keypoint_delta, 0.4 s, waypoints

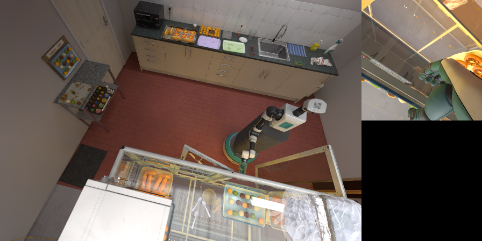R 726 1490 134, -20 -38 -90, -8 93 -37, 61, tips 15 9 124, 21 85 125, 4 85 125, -12 86 122, -28 88 109. Base. Camera 1612, 5 89 44, 100 -6 0

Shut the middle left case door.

R500500500500505498501494502t550542486i503537488m500532498r499521498l497508496 B500500500
